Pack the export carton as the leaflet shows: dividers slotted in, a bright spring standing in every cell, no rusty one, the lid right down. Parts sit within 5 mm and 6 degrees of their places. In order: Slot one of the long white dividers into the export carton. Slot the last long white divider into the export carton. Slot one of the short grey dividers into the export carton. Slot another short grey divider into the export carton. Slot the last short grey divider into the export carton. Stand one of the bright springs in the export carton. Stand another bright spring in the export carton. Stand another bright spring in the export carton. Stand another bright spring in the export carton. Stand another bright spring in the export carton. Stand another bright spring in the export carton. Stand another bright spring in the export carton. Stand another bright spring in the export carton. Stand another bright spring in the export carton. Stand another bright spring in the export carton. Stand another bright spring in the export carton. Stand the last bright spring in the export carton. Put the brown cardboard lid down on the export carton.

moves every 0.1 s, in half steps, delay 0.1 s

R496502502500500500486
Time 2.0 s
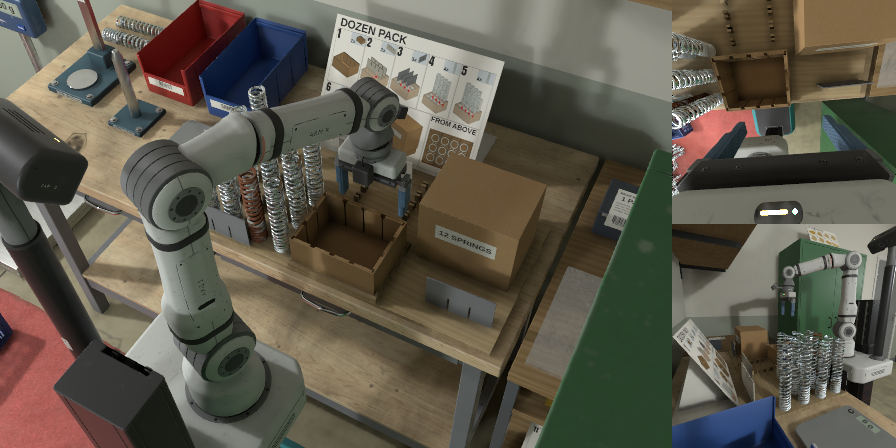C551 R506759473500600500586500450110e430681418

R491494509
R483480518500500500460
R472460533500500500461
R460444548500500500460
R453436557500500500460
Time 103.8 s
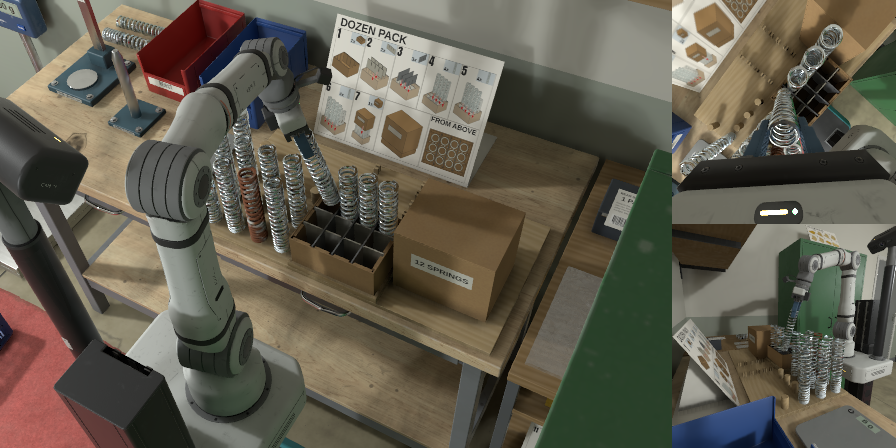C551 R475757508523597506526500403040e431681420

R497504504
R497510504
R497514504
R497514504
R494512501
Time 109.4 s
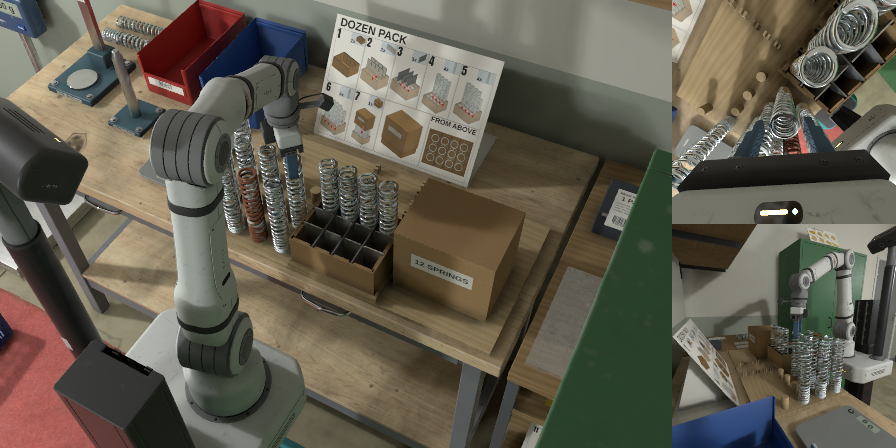C551 R465779516500600500526500403057e436683438

hold
hold
hold
R497502504
hold
R496502502500500500492
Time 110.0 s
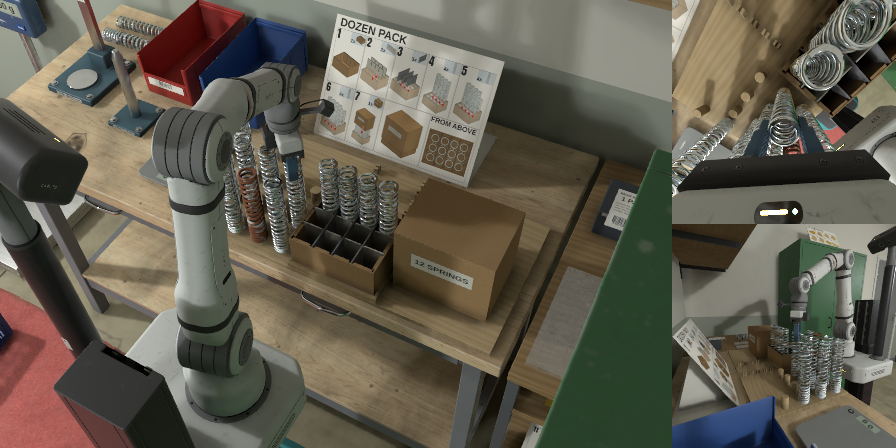C551 R465782516500600500526500403040e436684439

hold
hold
R499486503
R499466503
R498440501
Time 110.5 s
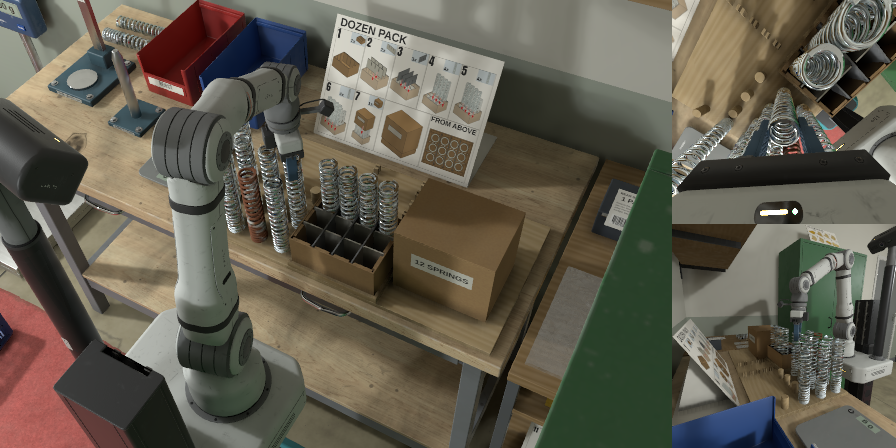C551 R465781516500600500526500403040e436684438

R497418499
R498406496502500495500
R502406490504500491500
R504414469504500491500
R510430447503500489500
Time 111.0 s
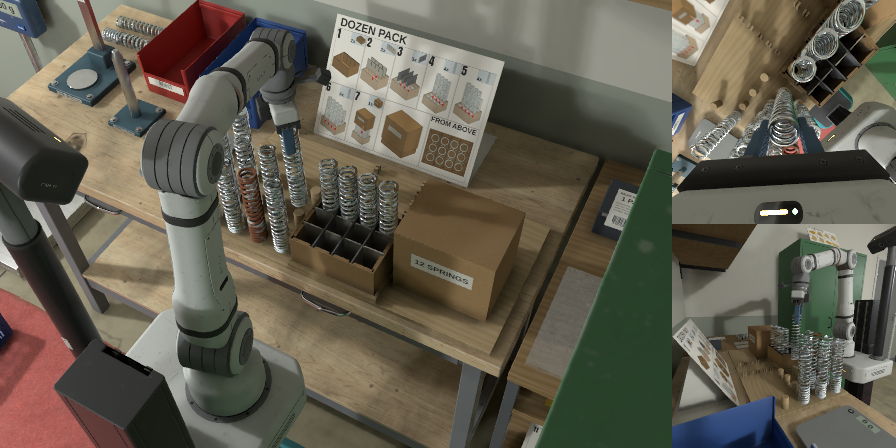C551 R465759515503600501526500403040e434682430

R517464425503500489500
R525494414502500490500
R543512418502500490500
R559518428502500490500
R573522441502500490500
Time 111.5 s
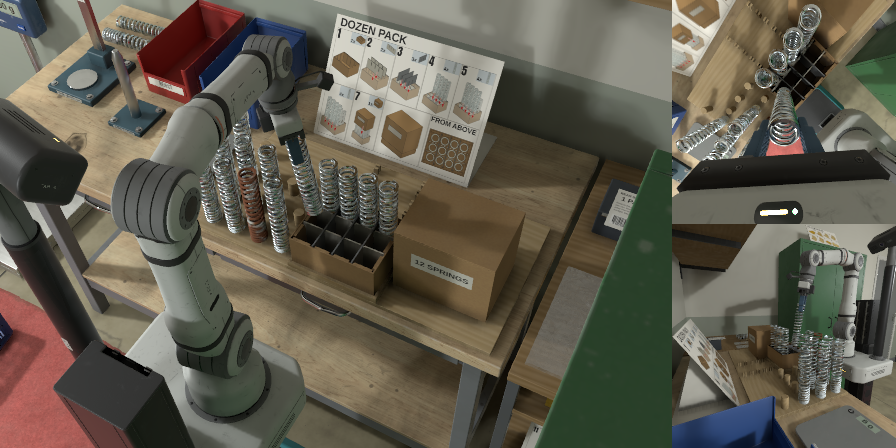C551 R472751496512599504526500403040e427682410

R581520453502500487500
R583518465502500487500
R576514473502502490500
R559512483501502493500
R540508490499500494500
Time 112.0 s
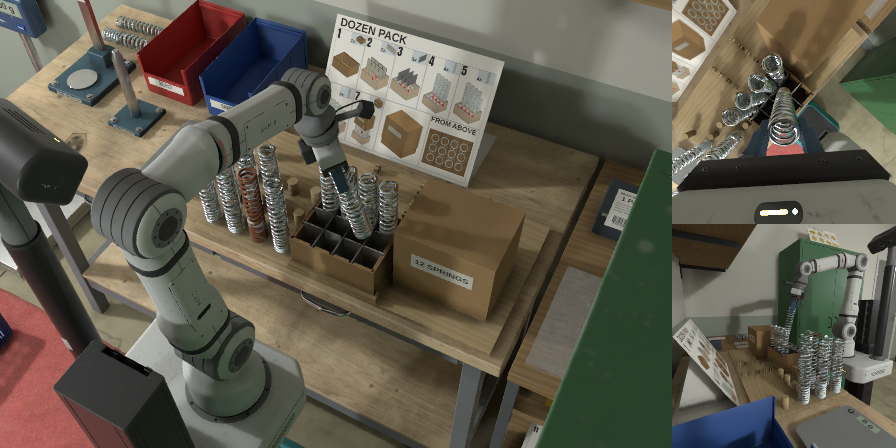C551 R493756483521598506526501403040e423682407

R519504497
hold
hold
hold
R495506503
R495512503
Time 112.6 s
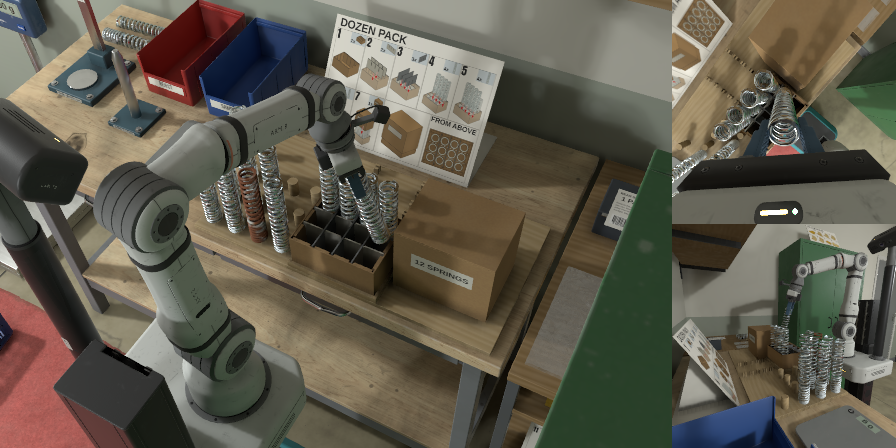C551 R499757481523597506526500403040e423682409

R495516503
R495516503
R490512503
R487508500502502499500
R483504498
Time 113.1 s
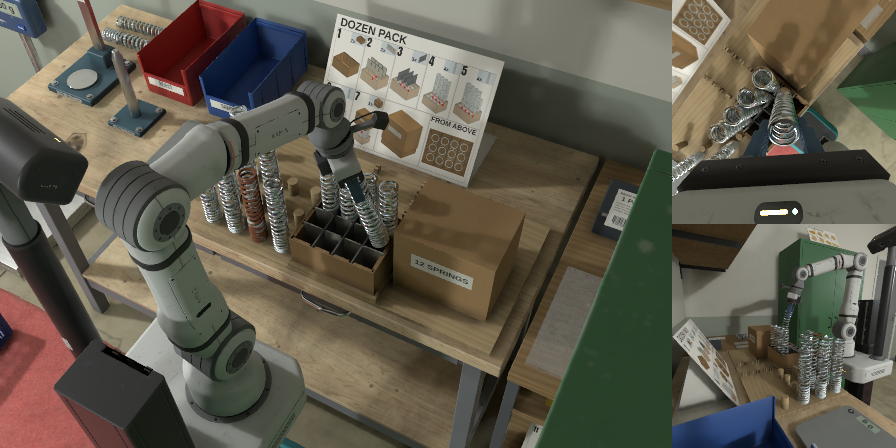C551 R498761481523597506526500403040e424682409

R484500499500500500500
R495500503497500504500
R506500506498500508500
R514502506496500514500
R520504508497500515500
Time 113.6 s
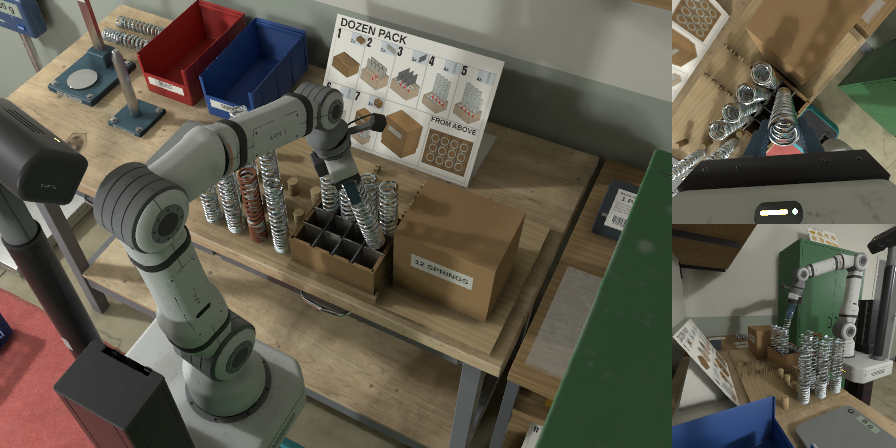C551 R497761481521598506525500403040e424682410

R518506509496500514500
R514506509496500509500
R513512507498500508500
R515520508498500508500
R517530507496500509500
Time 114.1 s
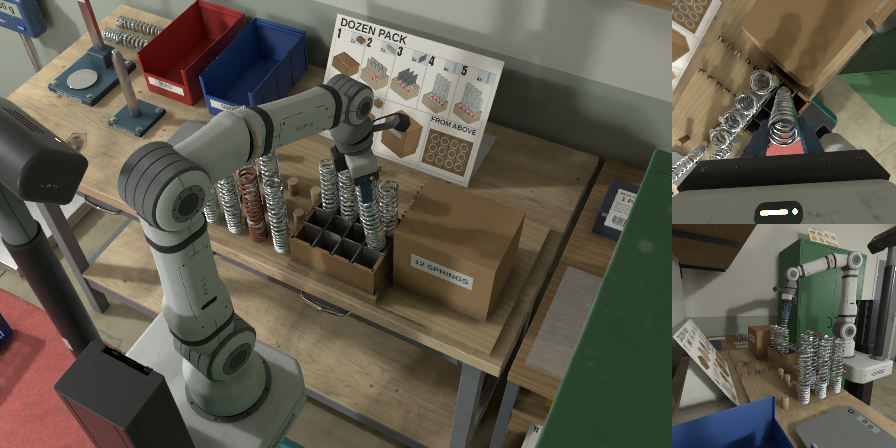C551 R502763482509600503526500403040e430681418

R515538508496500509500
R510544506498500505500
R506548503500500504500
R502546504499500503500
R500542504
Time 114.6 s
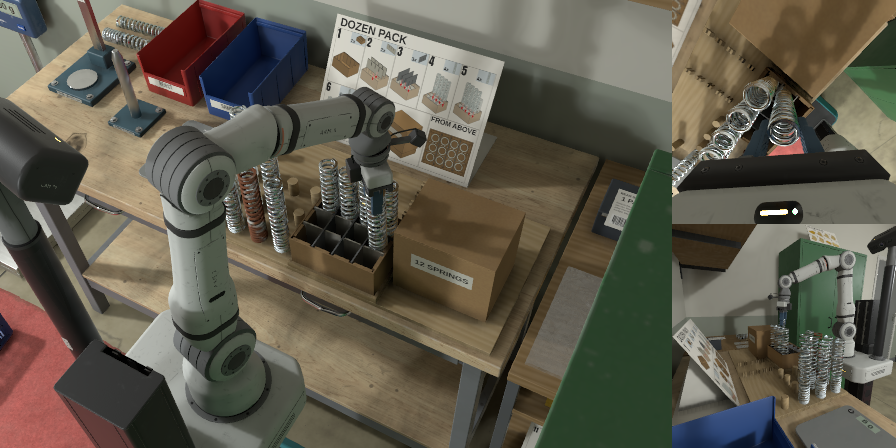C551 R507774483501600501525501403040e438682425

R497530504
R496518502500500500510
R498510501501500502507
hold
R496504502
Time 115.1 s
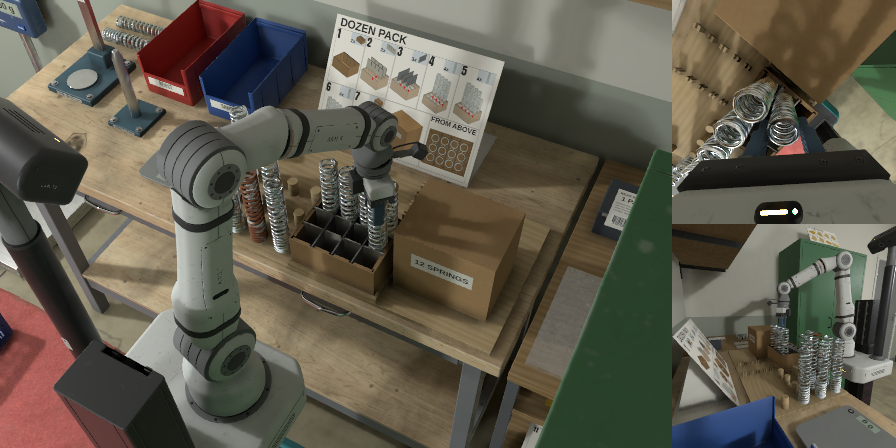C551 R507781483500600501526501403046e441682428

hold
hold
hold
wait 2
R498486501
R496464502
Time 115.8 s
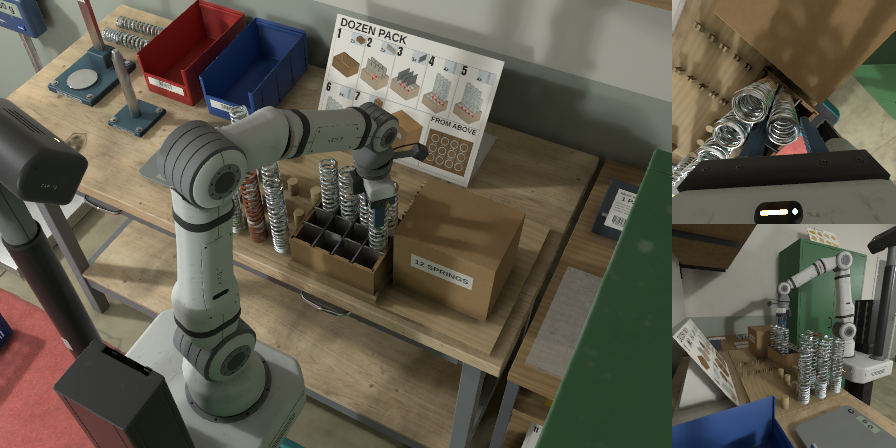C551 R507781483500600501526501403047e441682428

R493440504
R487426509497500499503
R462434527
R435456548500500500503
R418480559
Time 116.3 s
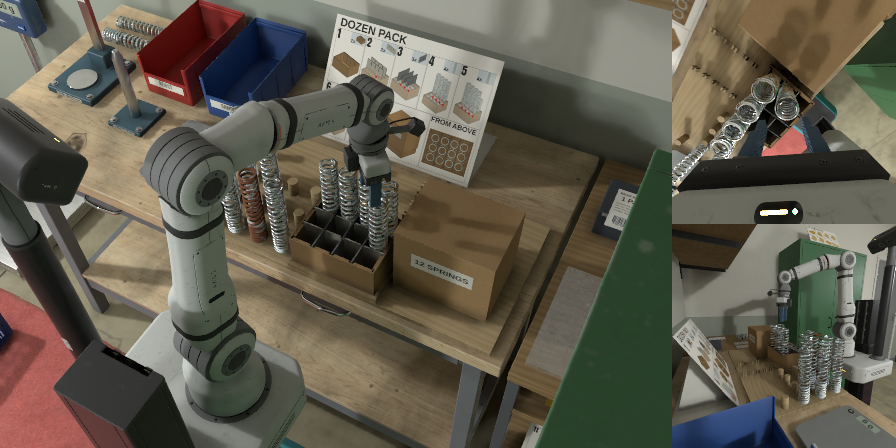C551 R504766486500600500525500403050e436682424

R415496561
R416508563
R416512563500500500503
R414514564
R414516564
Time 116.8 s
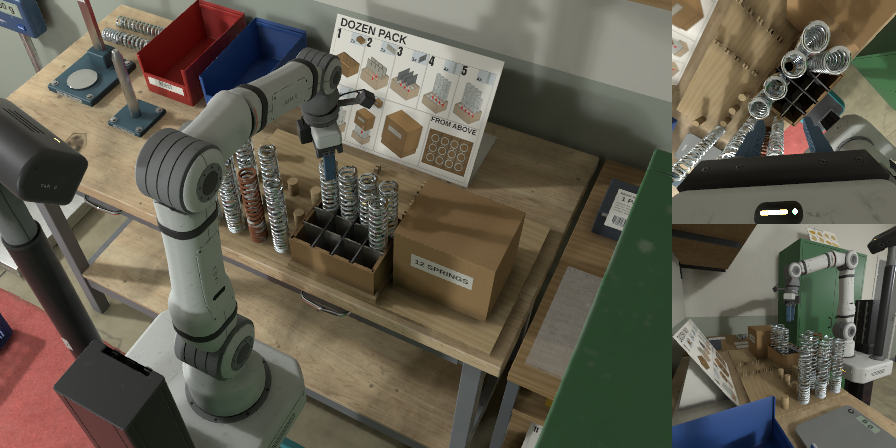C551 R482763502501600500526500403054e434682425

R414516564
R416516563499500503503
R420516558
R427516554501500502500
R443512542
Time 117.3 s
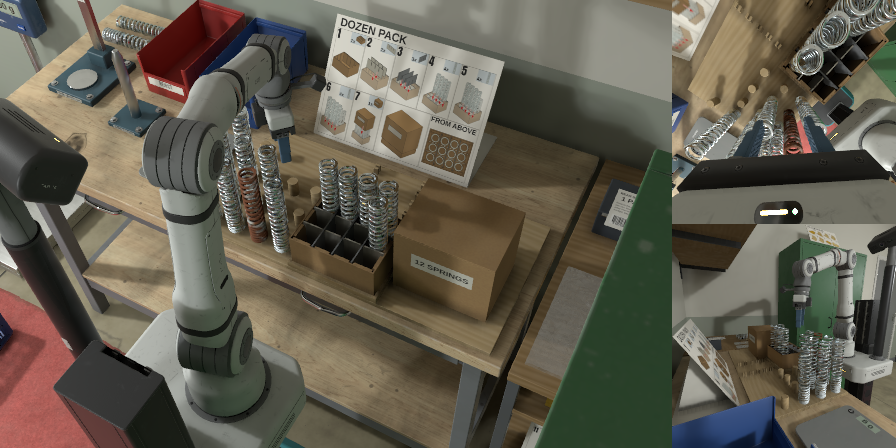C551 R460766518501600499526499403057e434683434

R460508528
R481506515
hold
hold
hold
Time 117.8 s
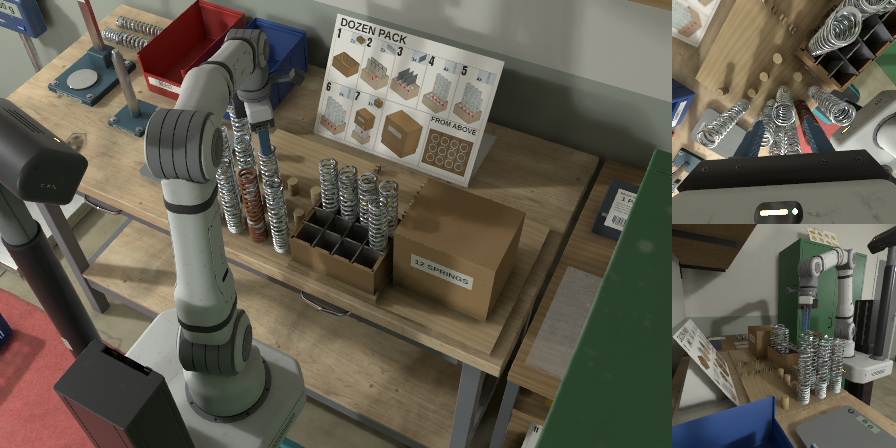C551 R452768524500600500526500403057e433683439

hold
R498518501
R498536501
R499550503
R499554503
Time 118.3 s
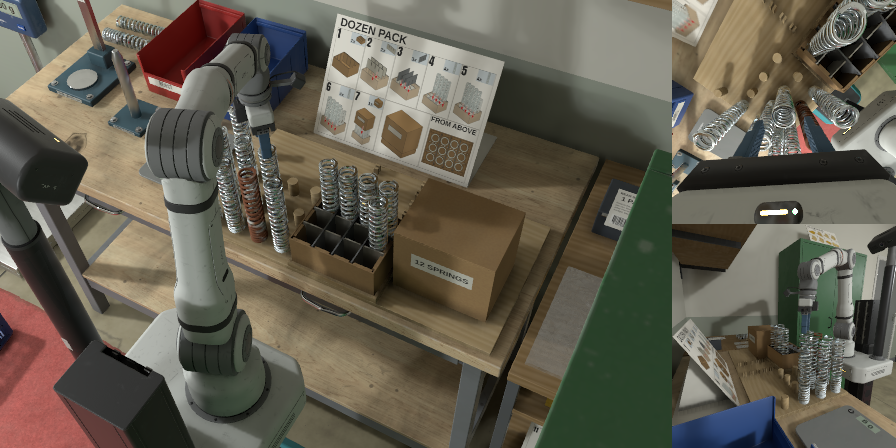C551 R452771524500600500526500403057e434684440

R498548501
R496536502500500500476
R496520502
R496510502
R498504501
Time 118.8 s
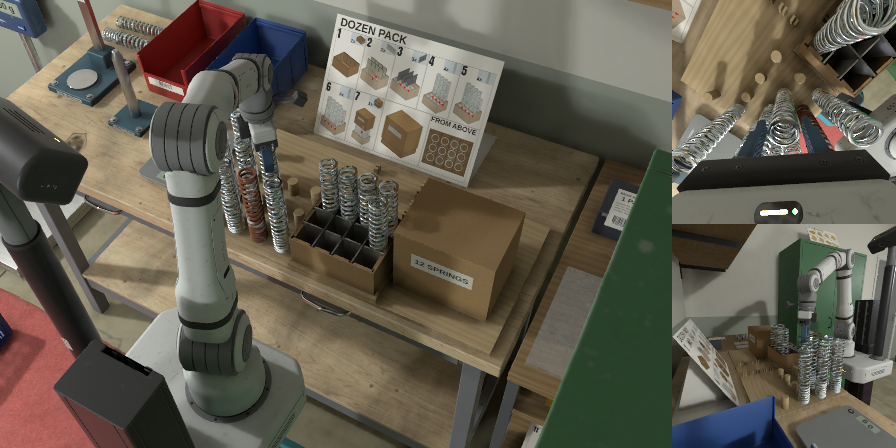C551 R452782524500600500526500403046e434685443

hold
hold
R498504501500500500492
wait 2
R497486504
R498464501
R500434500
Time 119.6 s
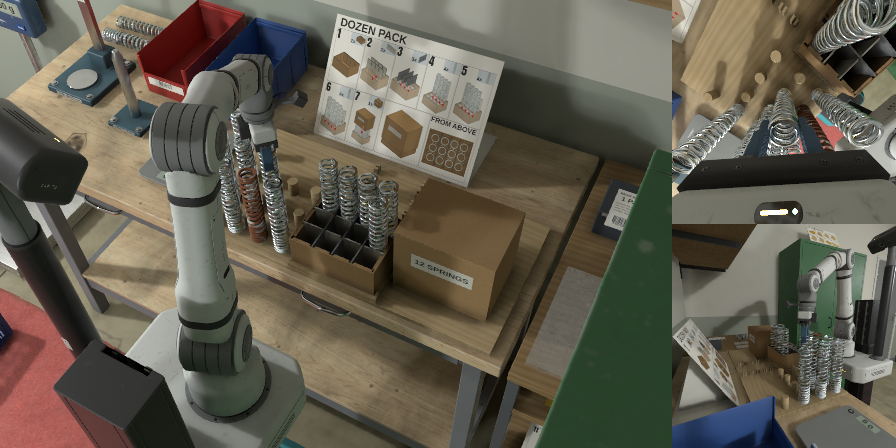C551 R452781524500600500526500403040e434685443

R503412494
R522410477
R541422458501500497500
R555440441502500495500
R558458431502500492500
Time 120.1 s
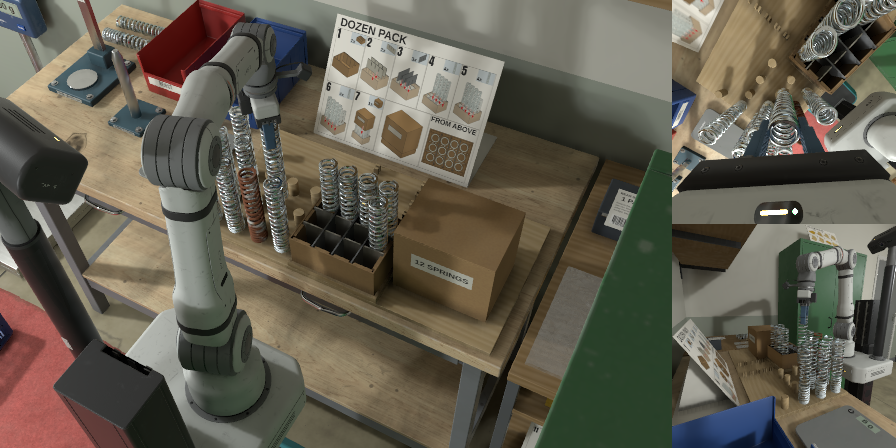C551 R457760519500600500526500403040e433682433

R555478421502500490500
R553494411502500487500
R558504413504502482500
R565508422505502479500
R566508440505500479500
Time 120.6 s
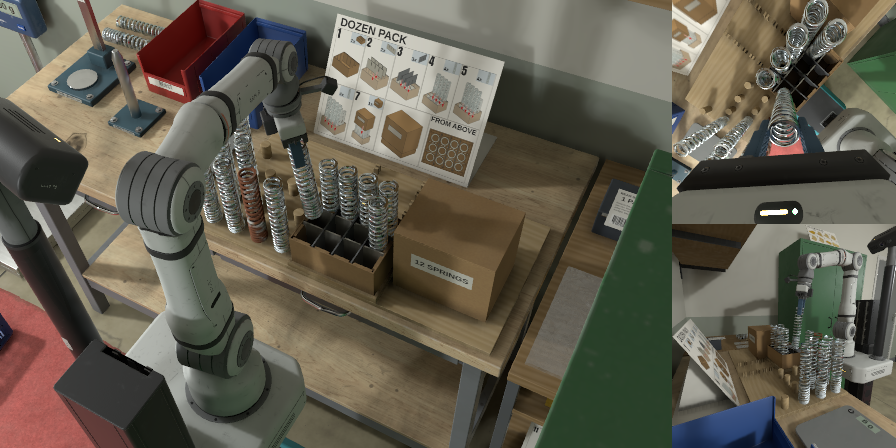C551 R473755497511599503525501403040e428681412

R562510458503500480500
R551510480502500487500
R537508496
R520506503499500498500
hold
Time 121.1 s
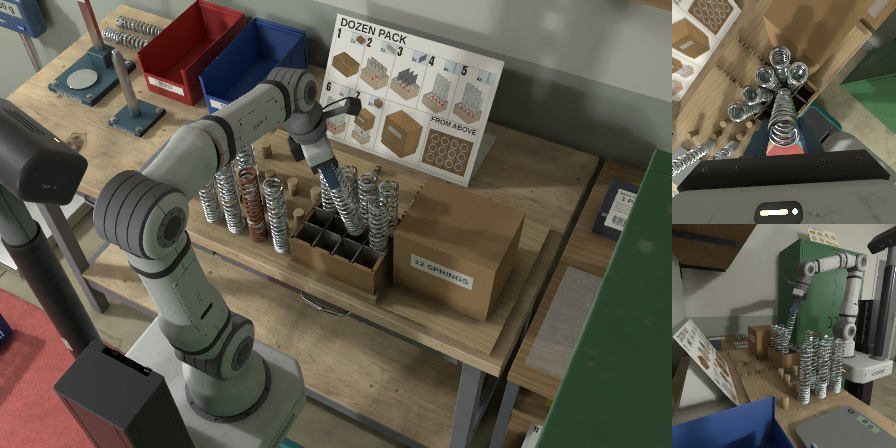C551 R488757487523597507526501403040e424682407

hold
hold
R496506505
R496512505
R496516505
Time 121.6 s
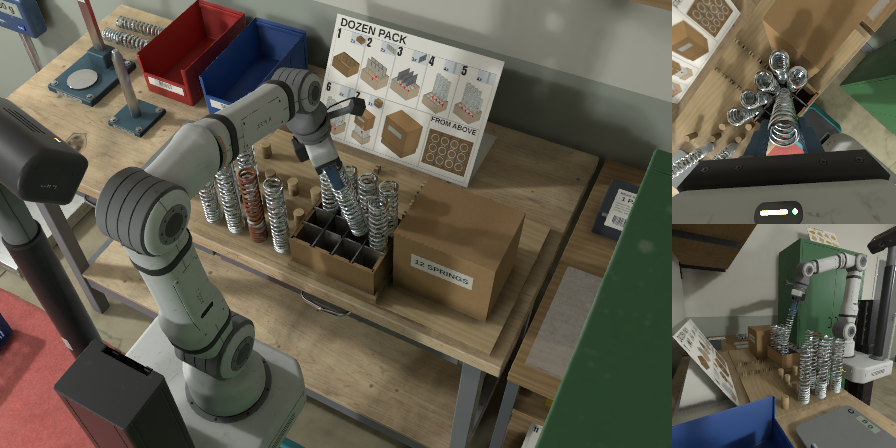C551 R489758487523597506526500403040e424682407

R495516503
R491512500
R486506499
R484504499
R484502499
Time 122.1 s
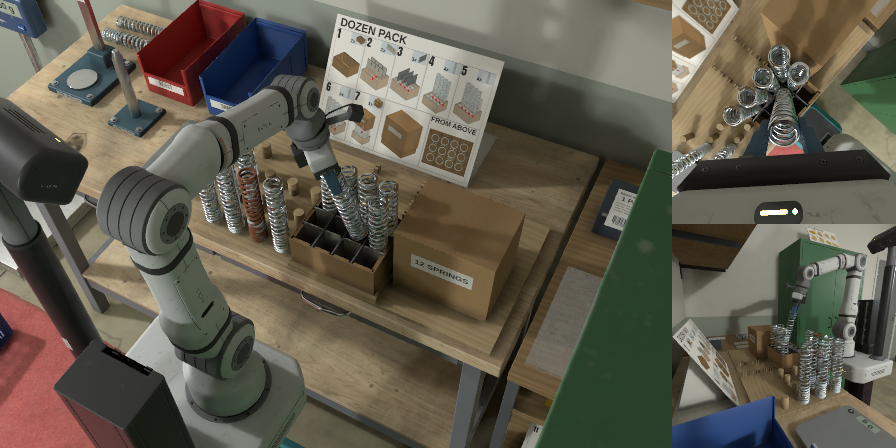C551 R488761487523597506526500403040e424682407

R495500503499500503500
R505500504498500508500
R515502508496500514500
R519504510497500515500
R518506509498500513500
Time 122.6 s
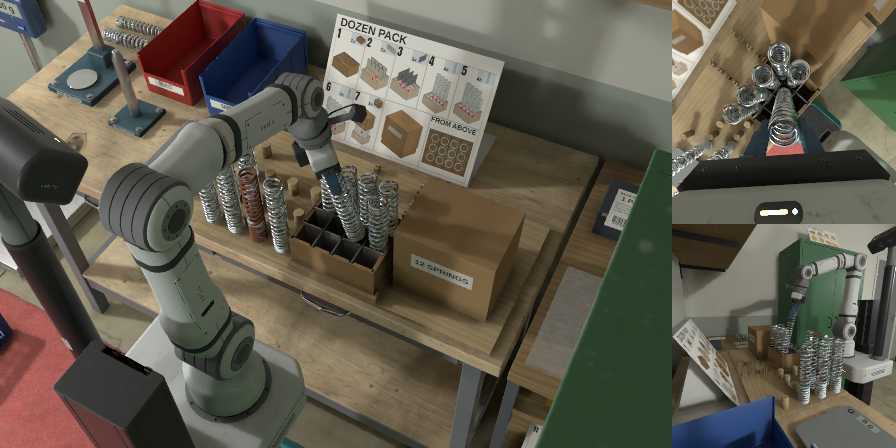C551 R489761487518598505526500403040e426682410

R515508508498500508500
R513512507496500509500
R515520508496500509500
R515530508498500508500
R514536506498500508500
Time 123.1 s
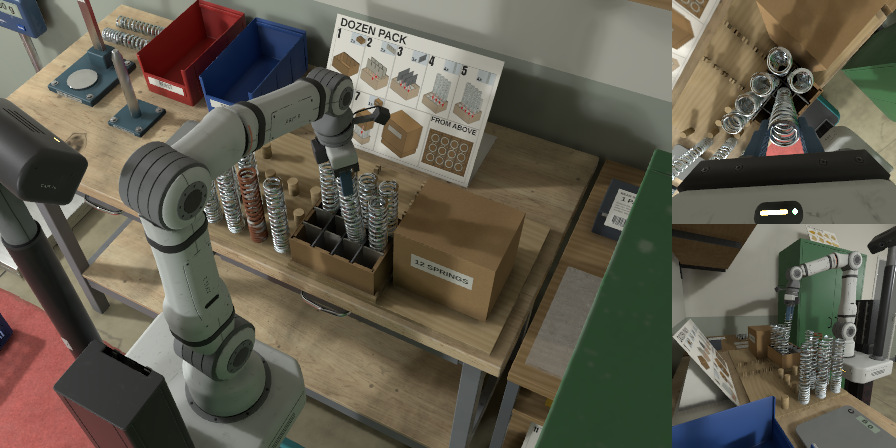C551 R494764489507600502526500403040e431681419

R509544504498500508500
R507548505498500505500
R503548505
R499542503
R499530503
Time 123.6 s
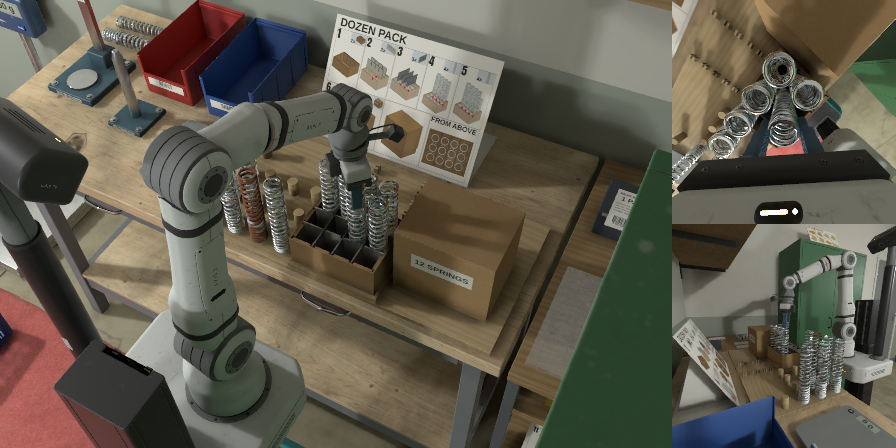C551 R497776489501600501526500403040e437682426

R499520503498500501510
R496510502500500500507
R496504502500500500500
hold
hold
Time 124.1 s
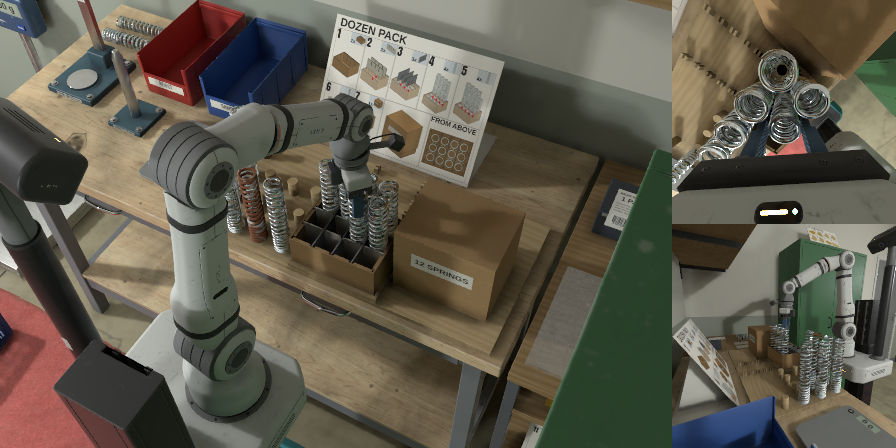C551 R497781489501600500526500403047e438682428

hold
hold
hold
hold
R496484502
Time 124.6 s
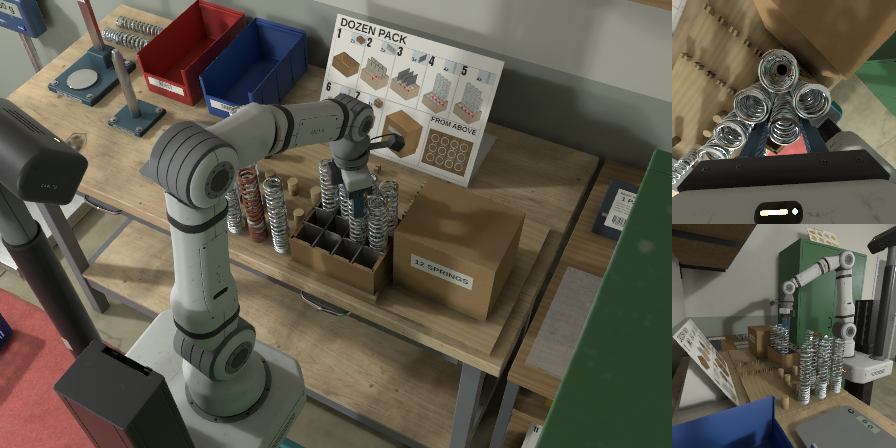C551 R497781489501600500526500403047e438682428

R496462502
R493436504
R485420510500500500503
R459430529
R430452548500500500503
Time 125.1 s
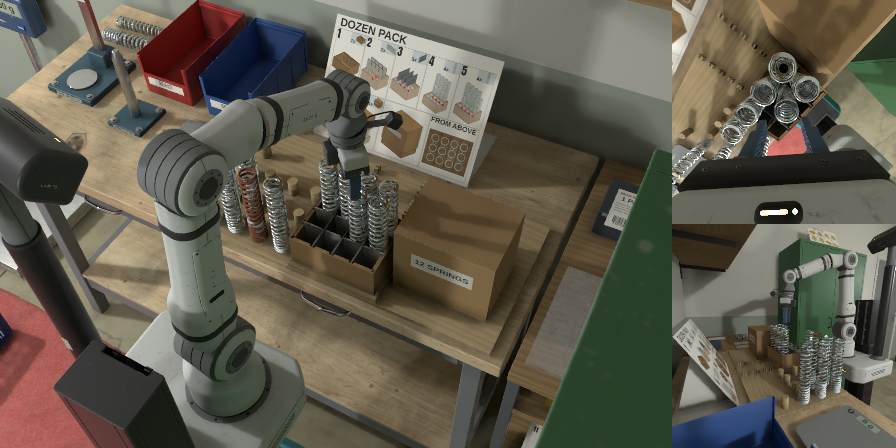C551 R495766491501600500526500403050e435682424

R415478561
R411496563
R409510564
R410516566499500503503
R410518566
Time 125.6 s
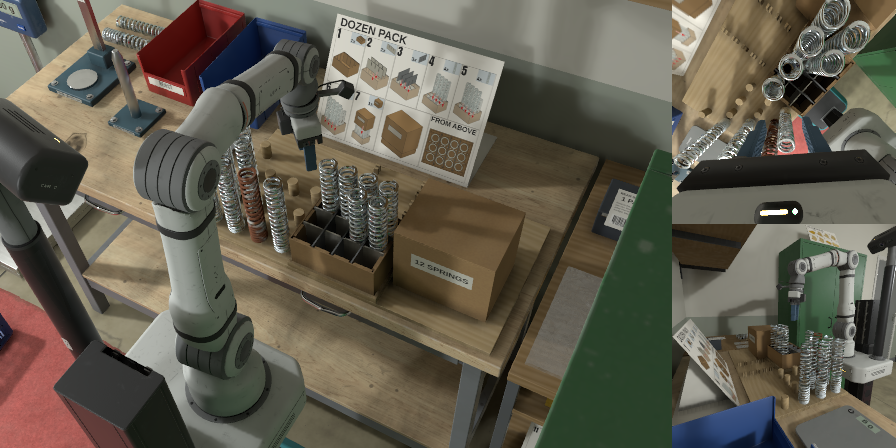C551 R473762507502600500526500403054e433682425

R410520566
R409520564
R409520564501500502503
R414520564
R422518557
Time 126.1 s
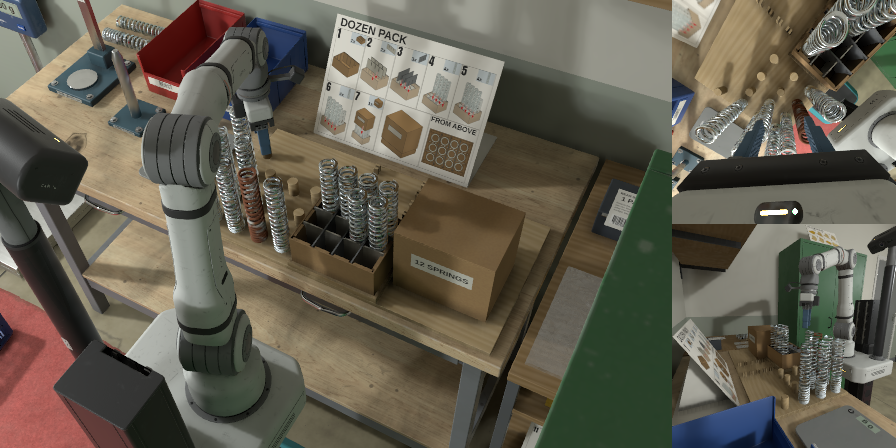C551 R450766523501600500526500403057e433683436

R439514543
R460510530
R479508516
hold
R496504502
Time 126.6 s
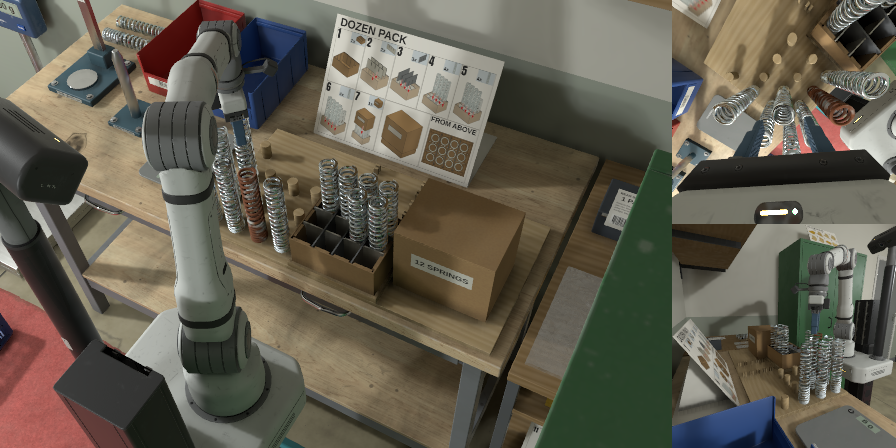C551 R439768532500600500526500403057e431685445

hold
R497504504
R499518503
R498534501
R498548501
R496554502
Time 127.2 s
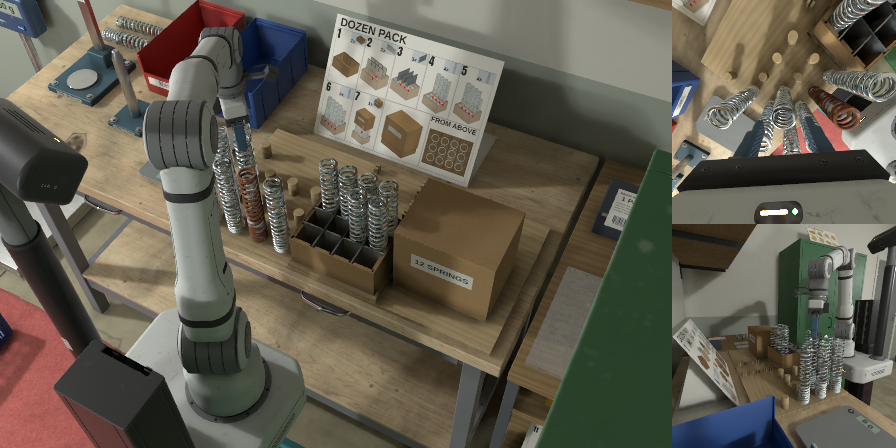C551 R438773532500600500526500403057e431685446

R497548504
R499536503500500500476
R498520501
R498510501
hold
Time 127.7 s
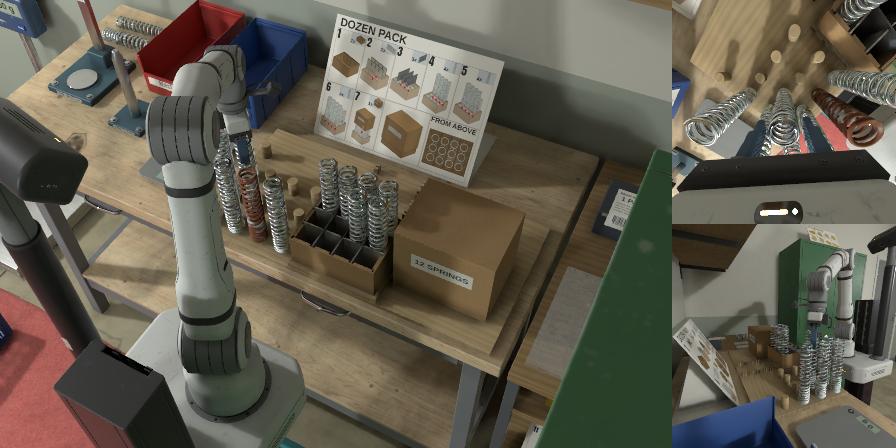C551 R438782532500600500526500403048e431686449

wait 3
R496502502500500500492
hold
hold
R498484501
R498460501
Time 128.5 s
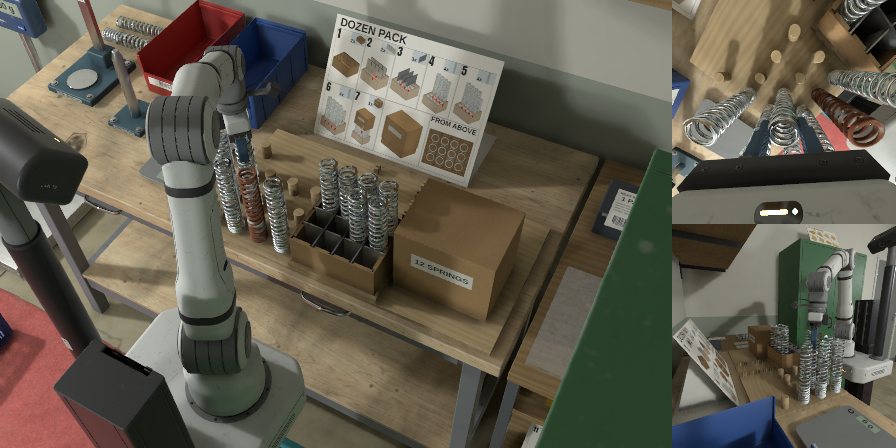C551 R438782532500600500526500403040e431686450

R498428501
R500406500
R509398491503500496500
R521400480503500494500
R538414462502500492500
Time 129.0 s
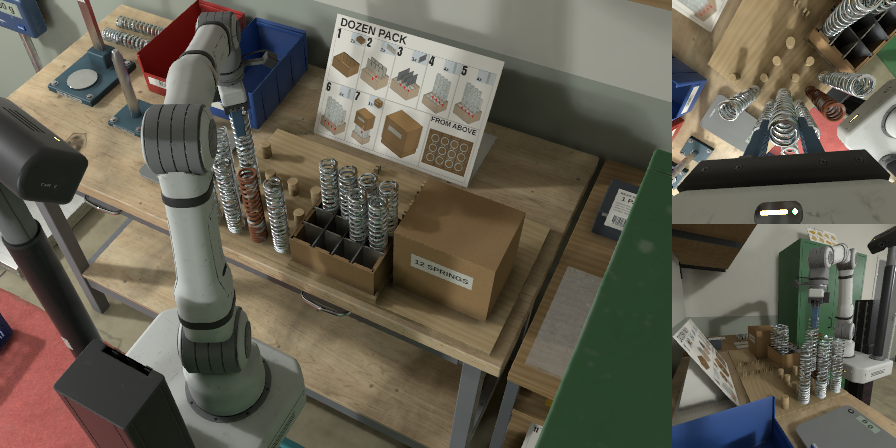C551 R440760530502600501526500403040e431684443

R553428447501500493500
R563436440501500493500
R564436437501500493500
R562436438502500492500
R563436440502500492500
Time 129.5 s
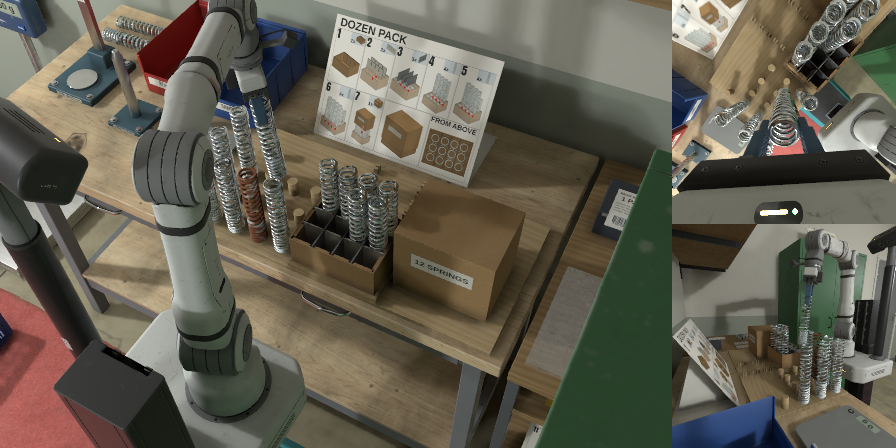C551 R456740515508600502526500403040e432682426

R563436440501500493500
R563438440501500493500
R563438440502500492500
R559450441502500492500
R545504456502500492500
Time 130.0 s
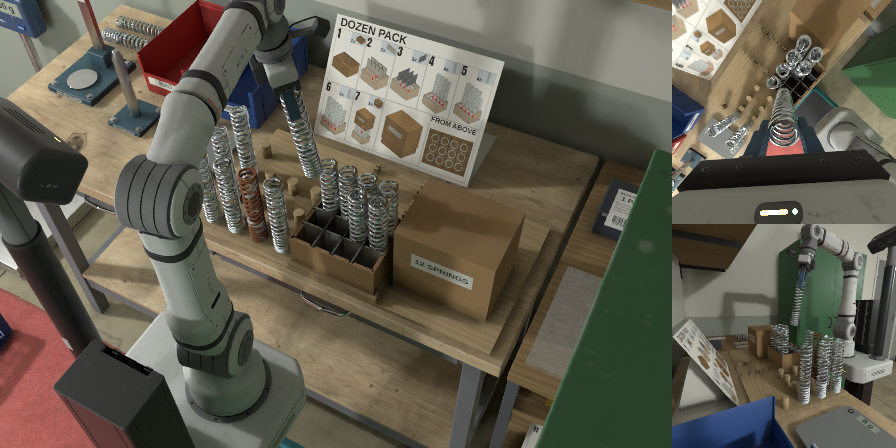C551 R473723498514599504526500403040e429681413

R526564477502500492500
R511598492501500493500
R502608499501502493500
R499606503501502493500
R497598504499500494500
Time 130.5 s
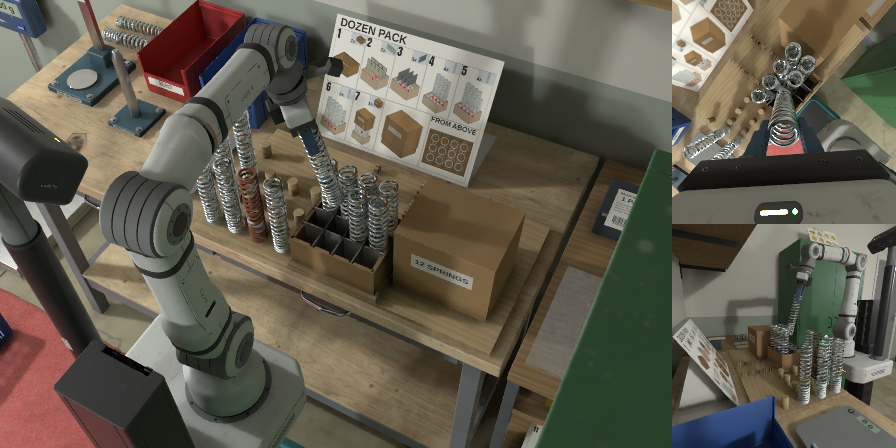C551 R479743492521598506525501403040e425682406

R497576504500500496500
R496550502501500497500
R496524502
R496508502
hold
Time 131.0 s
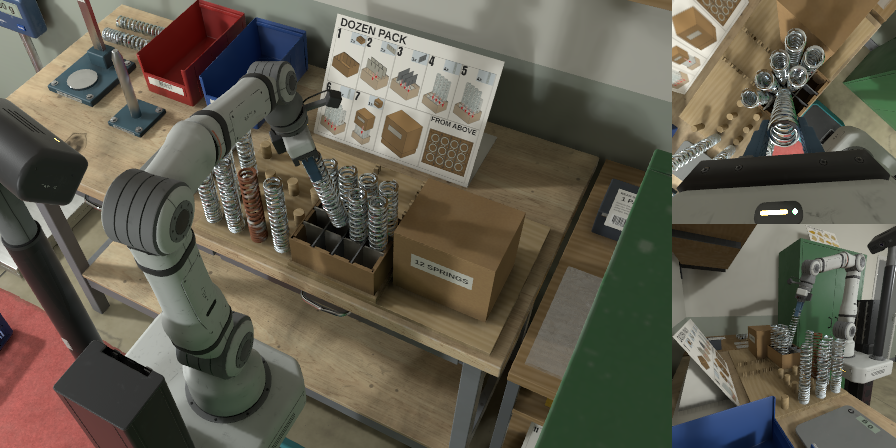C551 R479757493523597507526500403040e426682407

hold
R496506502
R497512504
R497514504
R495514503
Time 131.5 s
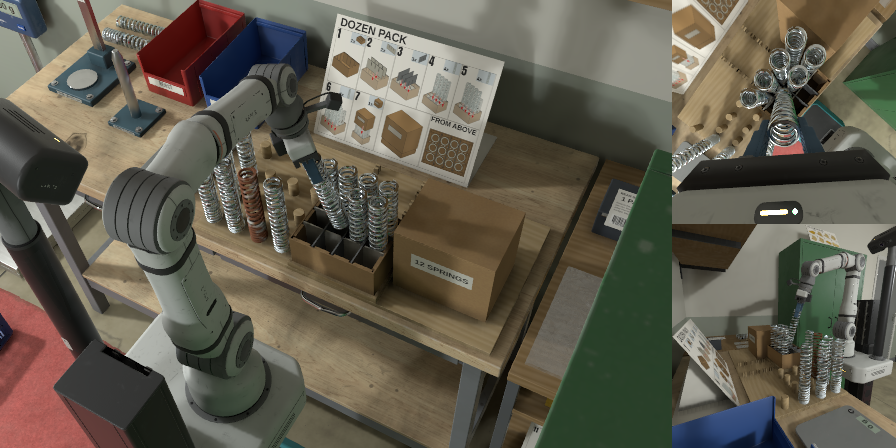C551 R479759493523597506526500403040e426682408

R491512500
R486508499
R484504499
R486502499
R495500503499500503500
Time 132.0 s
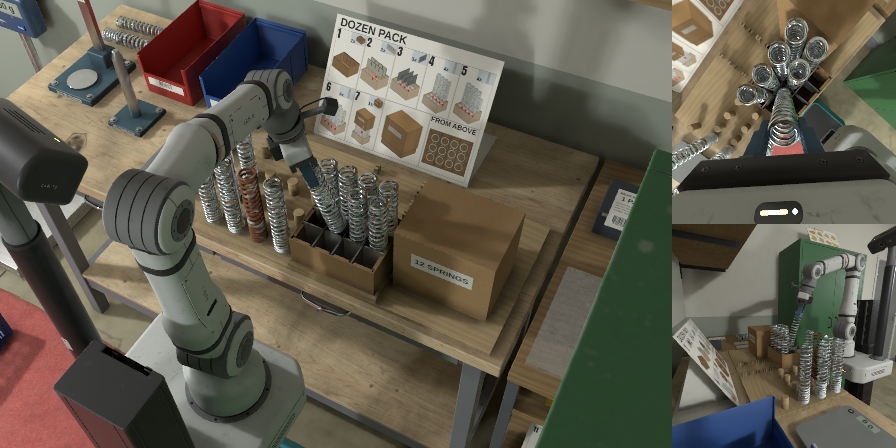C551 R477761492523597506526500403040e426682407

R506500506498500508500
R515502508496500514500
R518504509496500514500
R517504507498500513500
R514506506497500511500
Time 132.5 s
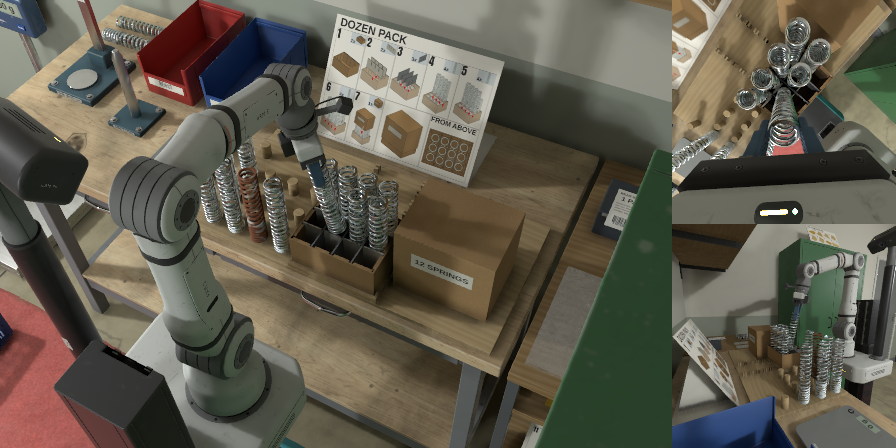C551 R481762493514599504526500403040e428681412

R514514509498500508500
R515522508498500508500
R515530508498500508500
R514536506496500509500
R510544506497500506500
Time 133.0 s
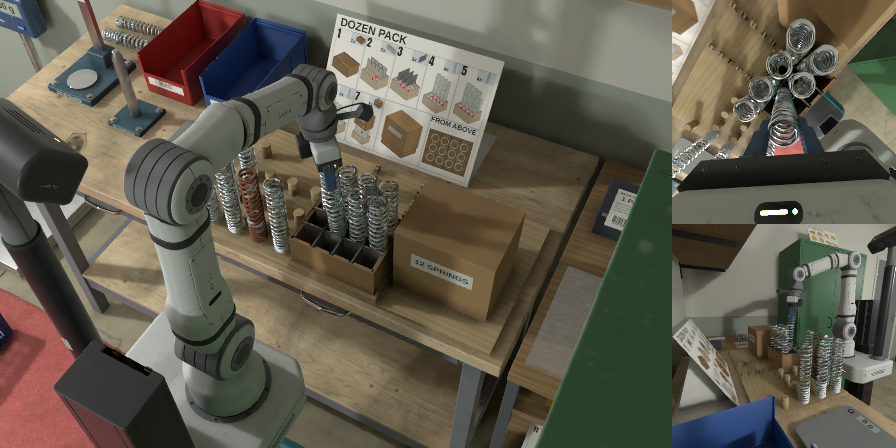C551 R485767495505600502526501403040e431681419

R507548505497500504500
R502548504499500503500
R499542503
R498530501
R498518501500500500510
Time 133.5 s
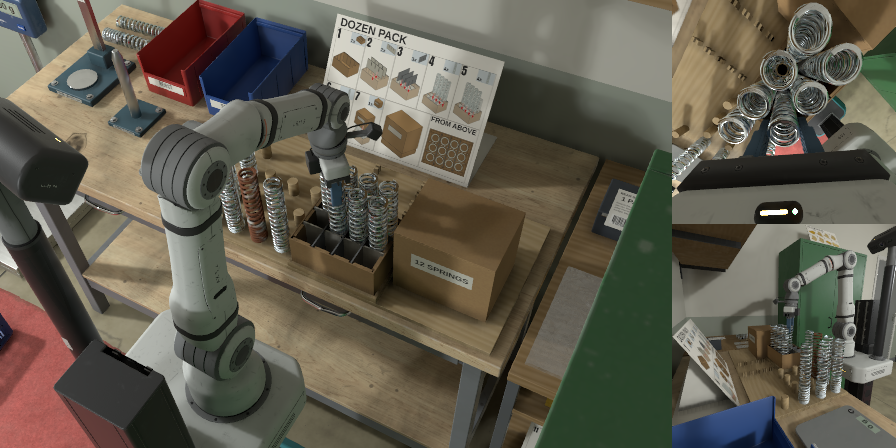C551 R487779495501600501526500403040e436682426

R498510501498500501507
R498506501
hold
R496504502
hold
hold
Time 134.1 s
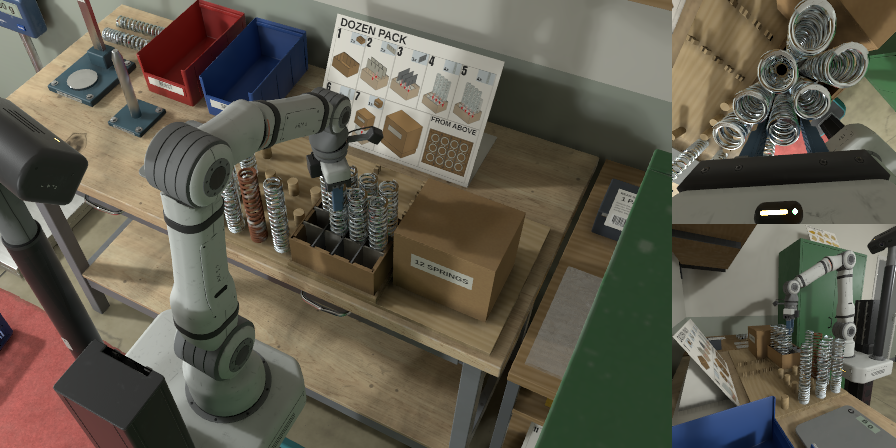C551 R487781495500600500526500403047e437682428

hold
hold
R496484502
R497462504
R496438505
R489422510500500500503
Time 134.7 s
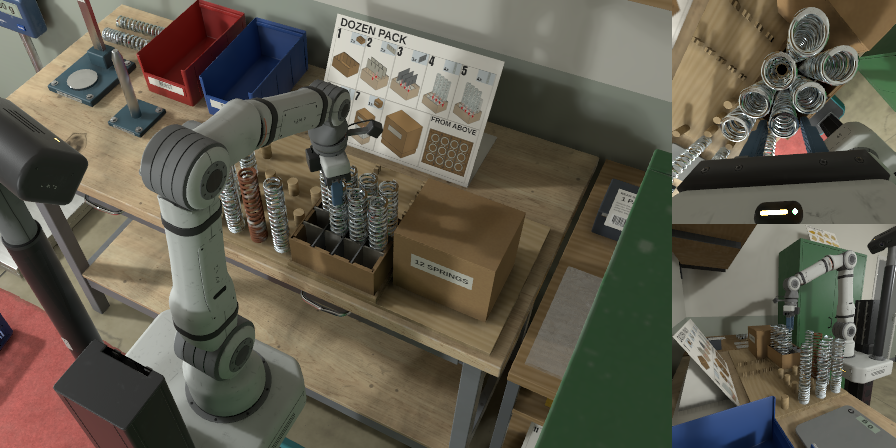C551 R487776495500600500526500403047e436682426

R469428532
R448448555500500500504
R435474573
R429492580
R428504581
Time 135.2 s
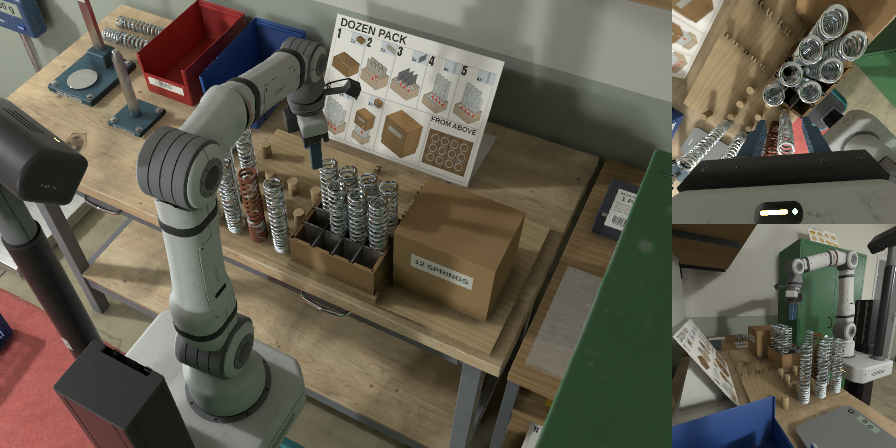C551 R476761507501600500526500403051e434682426

R428512581501500502503
R429516580
R429518580
R428518581
R428518581500500500503
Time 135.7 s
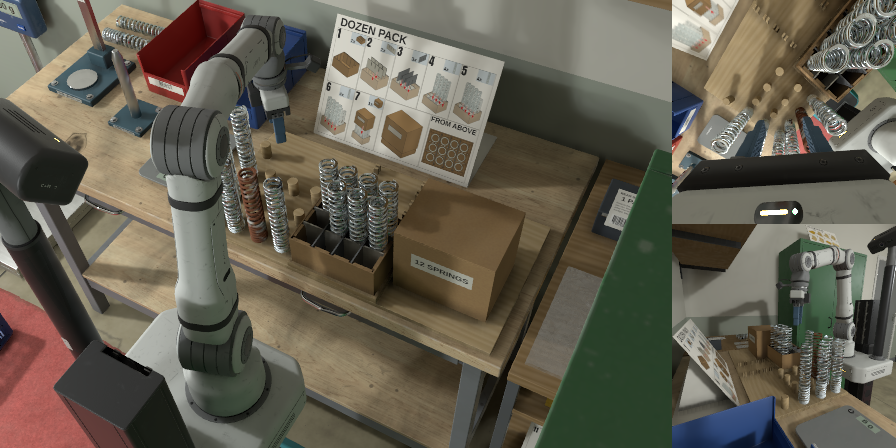C551 R458763529501600500526500403054e435684441

R429516580
R428516579
R431516575501500502500
R437516569
R454512554
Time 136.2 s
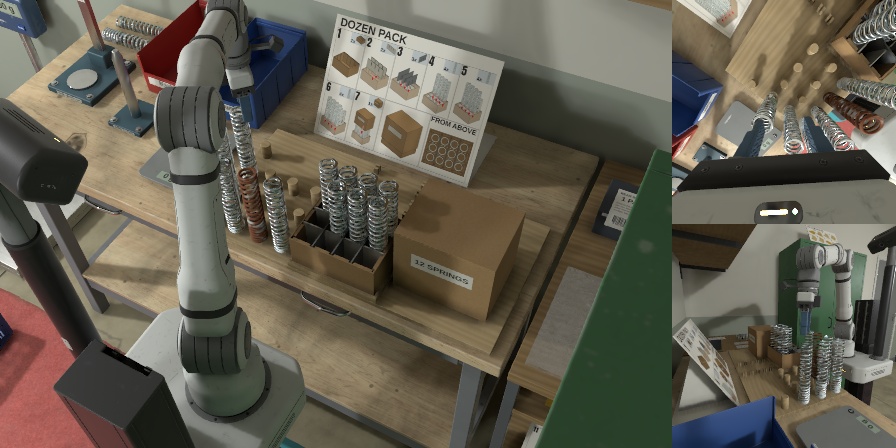C551 R440767549501600500526500403057e432690459

R470508536
R484504517
R492504506
hold
hold
hold
